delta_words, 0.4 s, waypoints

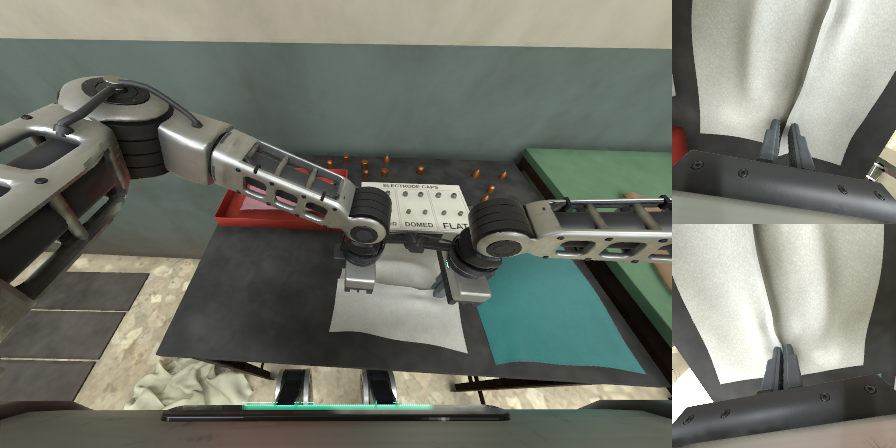R 208 439 173, 0 100 0, 9 0 100, 2. L 42 439 194, 0 100 0, -9 0 -100, 13. Base. Head 0 52. Camera 452, 0 79 61, 100 0 0

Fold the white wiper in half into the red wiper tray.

R right 1 down 1 away 1 tipaway 0 close 1 L down 3 tipaway 0 close 7 B500500500 E495495
